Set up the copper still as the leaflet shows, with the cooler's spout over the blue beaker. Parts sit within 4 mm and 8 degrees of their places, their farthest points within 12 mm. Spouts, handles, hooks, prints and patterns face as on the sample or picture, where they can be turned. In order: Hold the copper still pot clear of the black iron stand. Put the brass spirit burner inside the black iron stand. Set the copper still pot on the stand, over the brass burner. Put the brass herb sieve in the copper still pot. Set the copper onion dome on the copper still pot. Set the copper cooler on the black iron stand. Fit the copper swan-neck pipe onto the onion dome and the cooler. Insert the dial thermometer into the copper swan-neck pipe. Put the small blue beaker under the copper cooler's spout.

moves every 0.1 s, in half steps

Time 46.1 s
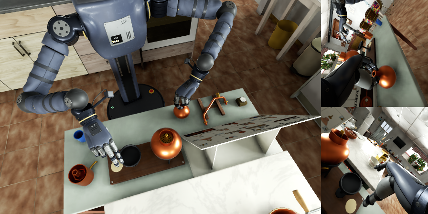C559 R456659300517593466556463426096t515488623i523606624m506607626r490540566l479539559e362656353 L525683365505594466585514551014t515466623i523436625m506437624r490458557l478458551e579628462

L493428483m500507498r499499499
L485412467
L480408451
L478410443
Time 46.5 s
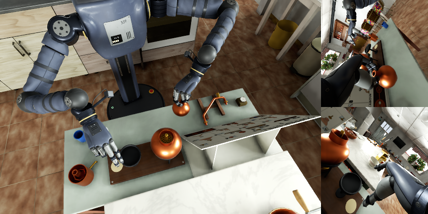C559 R456659300517593466556463426096t515488623i523606624m506607626r490540566l479539559e362656353 L523666358505594466585514551014t515466623i523436625m506437625r490457556l478458550e578623455

Re500500500 L478410443e486460436
L476408444e482458438
L475410443e478456439
L475414438
